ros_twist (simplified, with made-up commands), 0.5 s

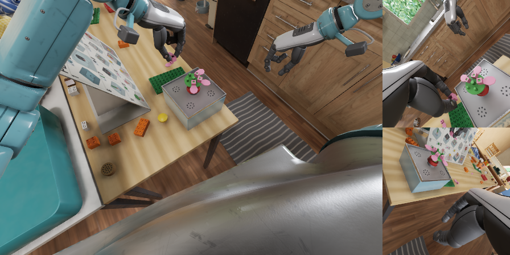R 380 -420 155, -2 -7 -100, 77 64 -5, 12, tips 15 28 125, 15 66 126, 7 43 74. L 495 -127 219, 10 -3 -99, -19 98 -5, 1, tips 15 -36 124, 16 -59 125, 7 -45 63. Base. Camera 146 -26 490, 42 -19 -89, -41 -91 0

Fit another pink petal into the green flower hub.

right_twist: {linear: {x: 0.000, y: 0.000, z: 0.000}, angular: {x: 0.00, y: 0.00, z: 0.00}}
right_gripper: {position: 0.012}
right_thumb: {thumb_x: 0.000, thumb_y: 0.000, thumb_z: 0.000}
right_index: {index_x: 0.000, index_y: 0.000, index_z: 0.000}
right_middle: {middle_x: 0.000, middle_y: 0.000, middle_z: 0.000}
left_twist: {linear: {x: -0.021, y: -0.073, z: -0.089}, angular: {x: -0.01, y: 0.00, z: 0.04}}
left_gripper: {position: 0.000}
left_thumb: {thumb_x: 0.000, thumb_y: 0.000, thumb_z: 0.000}
left_index: {index_x: 0.000, index_y: 0.000, index_z: 0.000}
left_middle: {middle_x: 0.000, middle_y: 0.000, middle_z: 0.000}
cmd_vel: {linear: {x: 0.000, y: 0.000}, angular: {z: 0.000}}
